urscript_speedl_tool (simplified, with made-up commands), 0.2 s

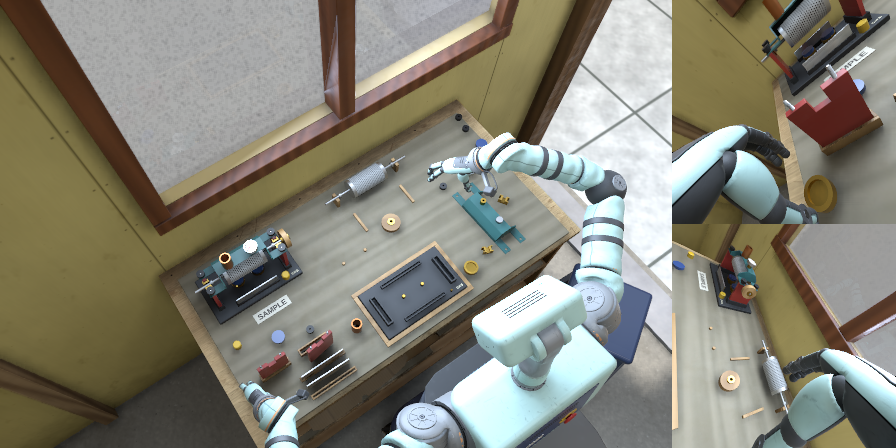R 255 1329 755, 0 100 0, -93 0 37, 81, tips 13 -10 103, 20 89 104, 5 90 105. L -225 1518 255, 0 100 0, 78 0 -63, 58, tips 13 -4 105, 20 -75 106, 5 -74 105. Base. Camera 1609, -2 90 44, 100 3 0

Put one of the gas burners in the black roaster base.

right: speedl(in_tool([0.000, 0.000, 0.000, 0.00, 0.00, 0.00]), a=5)
right: rq_move(0)
right: set_thumb([0.000, 0.000, 0.000])
right: set_index([0.000, 0.000, 0.000])
right: set_middle([0.000, 0.000, 0.000])
left: speedl(in_tool([-0.009, 0.002, 0.118, -0.01, 0.01, 0.00]), a=5)
left: rq_move(70)
left: set_thumb([0.000, 0.000, 0.000])
left: set_index([0.000, 0.000, 0.000])
left: set_middle([0.000, 0.000, 0.000])
set_base([0.000, 0.000, 0.00])
